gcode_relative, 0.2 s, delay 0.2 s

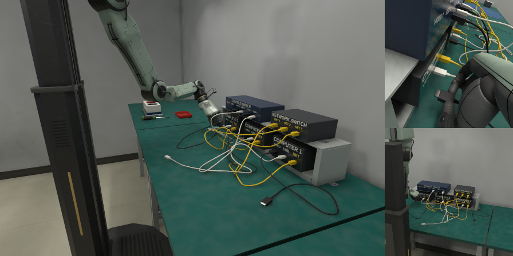R 599 184 841, 33 -2 -94, -5 -100 0, 5, tips 22 39 128, 24 73 130, 8 54 76, -13 52 67. Base. Camera 97 -923 1211, 28 91 -30, 95 -30 -2

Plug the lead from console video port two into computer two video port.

G91 G1 X0.0 Y0.0 Z0.0 A0.0 B0.0 C0.0 S0.0
